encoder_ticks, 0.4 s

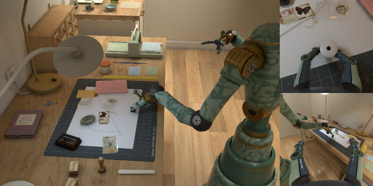R joints 21 27 -6 110 111 -79 23, 356 -65 245, -2 100 -7, 98 3 17, 83, tips 0 -50 96, 0 49 97. L joints 9 29 1 95 8 -60 121, 446 361 31, 63 30 -72, 43 -90 0, 11, tips 0 14 96, 0 -8 96. Torso joints 359. Camera -513 1136 940, 63 -54 -56, -65 -76 0
2291,2350,1981,3303,3308,1146,2308,83,0,-50,96,0,49,97,2148,2382,2063,3130,2142,1368,3425,11,0,14,96,0,-8,96,359

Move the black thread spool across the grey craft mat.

2291,2350,1981,3303,3308,1146,2307,83,0,-49,96,0,49,97,2040,2406,2125,3268,2165,1320,3439,0,0,6,93,0,3,92,359
